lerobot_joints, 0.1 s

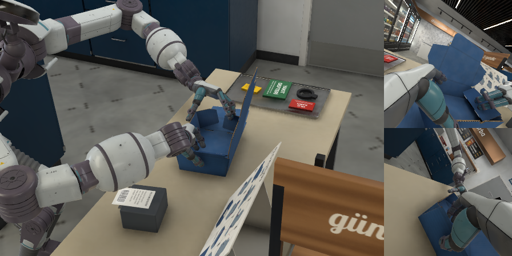R joints 118 48 -83 92 125 -49 -84, 818 -84 67, 37 31 -87, -28 94 22, 51, tips 21 20 153, 30 91 155, 6 91 155. L joints 123 60 -104 105 53 3 95, 818 120 82, 8 -89 -44, -98 0 -20, 119, tips 22 19 150, 30 -134 152, 7 -134 153. Torso joints 279. Base. Camera 1119 -1366 1084, -20 80 -57, 98 21 -4
{"right_j1.pos": 117.9, "right_j2.pos": 47.6, "right_j3.pos": -82.9, "right_j4.pos": 92.2, "right_j5.pos": 124.6, "right_j6.pos": -49.5, "right_j7.pos": -83.6, "right_grip.pos": 43, "right_thumb_x.pos": 21.5, "right_thumb_y.pos": 19.9, "right_thumb_z.pos": 153.3, "right_index_x.pos": 30.0, "right_index_y.pos": 91.1, "right_index_z.pos": 154.9, "right_middle_x.pos": 5.6, "right_middle_y.pos": 91.4, "right_middle_z.pos": 154.7, "left_j1.pos": 123.3, "left_j2.pos": 59.8, "left_j3.pos": -104.4, "left_j4.pos": 104.7, "left_j5.pos": 53.2, "left_j6.pos": 2.9, "left_j7.pos": 94.7, "left_grip.pos": 100, "left_thumb_x.pos": 21.6, "left_thumb_y.pos": 18.8, "left_thumb_z.pos": 149.9, "left_index_x.pos": 29.7, "left_index_y.pos": -134.3, "left_index_z.pos": 151.7, "left_middle_x.pos": 7.1, "left_middle_y.pos": -134.5, "left_middle_z.pos": 152.7, "t1.pos": 278.8, "forward.pos": 0.0, "left.pos": 0.0, "turn_left.pos": 0.0}

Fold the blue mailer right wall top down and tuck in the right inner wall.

{"right_j1.pos": 118.2, "right_j2.pos": 47.5, "right_j3.pos": -82.9, "right_j4.pos": 92.2, "right_j5.pos": 124.6, "right_j6.pos": -49.6, "right_j7.pos": -83.5, "right_grip.pos": 42, "right_thumb_x.pos": 21.3, "right_thumb_y.pos": 20.7, "right_thumb_z.pos": 153.2, "right_index_x.pos": 29.8, "right_index_y.pos": 89.4, "right_index_z.pos": 154.7, "right_middle_x.pos": 5.6, "right_middle_y.pos": 91.4, "right_middle_z.pos": 154.8, "left_j1.pos": 126.6, "left_j2.pos": 58.9, "left_j3.pos": -109.9, "left_j4.pos": 102.5, "left_j5.pos": 50.9, "left_j6.pos": 9.3, "left_j7.pos": 96.4, "left_grip.pos": 99, "left_thumb_x.pos": 21.6, "left_thumb_y.pos": 15.8, "left_thumb_z.pos": 150.9, "left_index_x.pos": 29.7, "left_index_y.pos": -123.3, "left_index_z.pos": 154.8, "left_middle_x.pos": 6.1, "left_middle_y.pos": -122.5, "left_middle_z.pos": 154.7, "t1.pos": 276.3, "forward.pos": 0.0, "left.pos": 0.1, "turn_left.pos": 0.0}
